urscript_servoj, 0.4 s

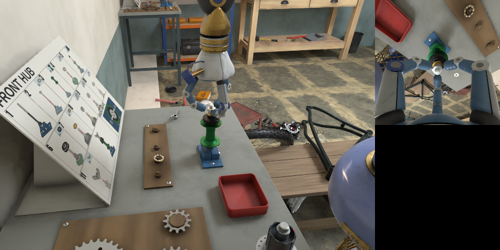R joints -92 -29 -124 109 -28 58 70, 361 -292 137, 0 0 -100, 0 -100 0, 28, tips 0 -22 133, 19 11 133, -19 11 133. Torso joints 490. Base. Camera 619 215 451, -31 -79 -53, -93 37 -1
servoj([-1.6000, -0.4979, -2.1667, 1.9027, -0.4865, 1.0058, 1.2243])
rq_move(205)
set_thumb([0.000, -0.022, 0.133])
set_index([0.019, 0.011, 0.133])
set_middle([-0.019, 0.011, 0.133])
set_torso([0.490])
set_base([0.000, 0.000, 0.0000])

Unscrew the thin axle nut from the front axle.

servoj([-1.6336, -0.4773, -2.2152, 1.9003, -0.4547, 0.9961, 2.1691])
rq_move(222)
set_thumb([0.000, -0.017, 0.133])
set_index([0.015, 0.008, 0.133])
set_middle([-0.015, 0.008, 0.133])
set_base([0.000, 0.000, -0.0004])
